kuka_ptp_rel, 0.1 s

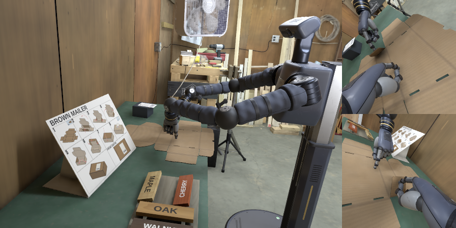R joints 59 41 -69 72 106 -42 -40, 631 -160 34, 2 28 -96, 62 75 23, 0, tips 33 78 94, 28 109 122, 5 40 64, -10 38 59, -22 37 55. L joints 67 20 -73 60 88 -69 -52, 610 79 23, -1 18 -98, -9 98 18, 0, tips 32 -78 95, 29 -110 121, 5 -40 64, -10 -37 59, -22 -37 55. Torso joints 693. Base. Camera 417 1315 579, 16 -94 -31, -98 -19 6

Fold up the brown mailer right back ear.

R: PTP_REL {A1 0.48, A2 -2.25, A3 0.14, A4 -3.19, A5 0.31, A6 -2.49, A7 -4.26}
